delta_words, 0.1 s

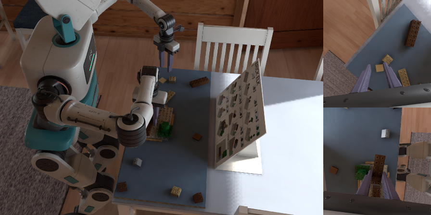R -39 1109 960, -1 100 0, -97 -1 24, 30. L 30 1139 1345, 0 100 0, 70 0 -71, 41. Base. Camera 1224, 1 73 68, 100 -1 0

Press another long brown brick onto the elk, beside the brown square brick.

R right 6 up 11 away 48 ccw 2 close 30 L down 1 B500500500
